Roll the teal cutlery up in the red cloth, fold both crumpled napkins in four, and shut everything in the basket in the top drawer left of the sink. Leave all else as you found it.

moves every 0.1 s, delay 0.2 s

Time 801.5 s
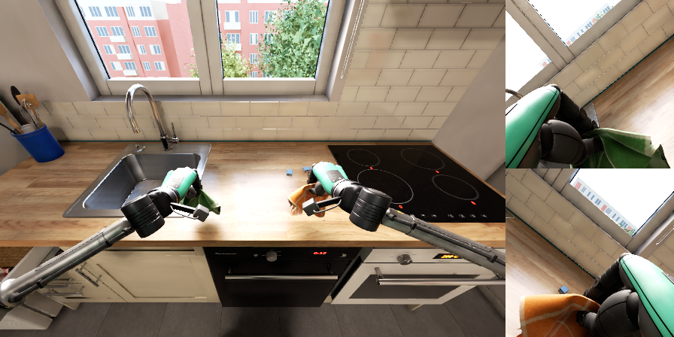C540 R543602350493587549487450586000t515532624i520547624m504546625r487547622l473549609e620568253 L458604349506586550490551414000t515464626i521450626m503450626r488453622l472451610e391582246 E500539

B502557501
B502561501
B502562501
B503564501
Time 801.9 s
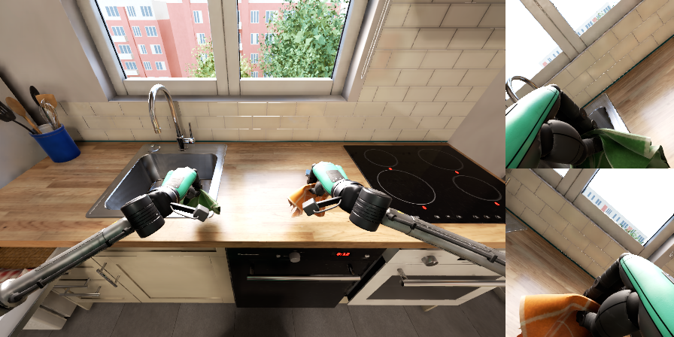C540 R543602350493587549487450586000t515532624i520547624m504546625r487547622l473549609e621568253 L458604349506586550490551414000t515464626i521450626m503450626r488453622l472451610e392582246 E500539

B503565501
B503565501
B502564501
B502564501
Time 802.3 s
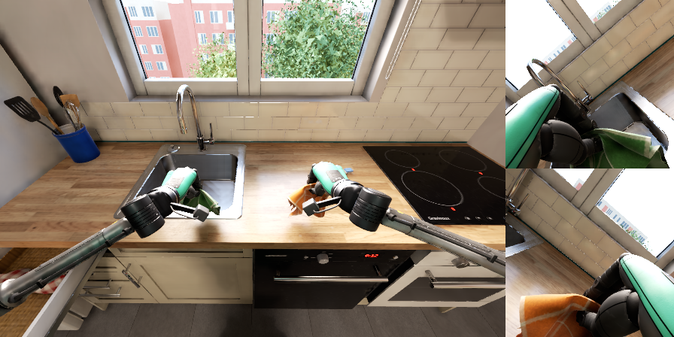C540 R543602350493587549487450586000t515532624i520547624m504546625r487547622l473549609e621568253 L458605349506586550490551414000t515464626i521450626m503450626r488453622l472451610e392582246 E500539

B502563501
B503561501
B503558500
B502555500
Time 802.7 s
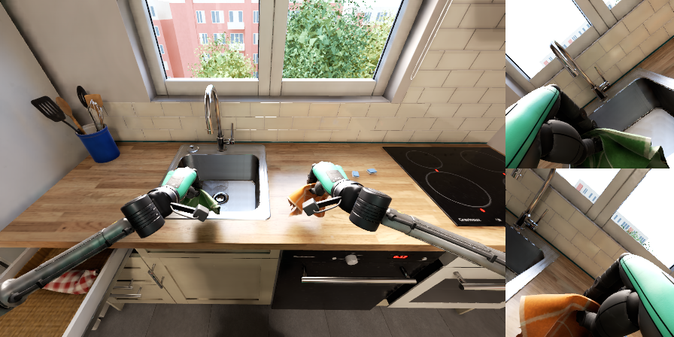C540 R543602350493587549486450586000t515532624i520547624m504546625r487547622l473549609e621568253 L458604349506586550490551414000t515464626i521450626m503450626r488453622l472451610e392582246 E500539

B502552501
B502548501
B502543501
R501500500 B501538500
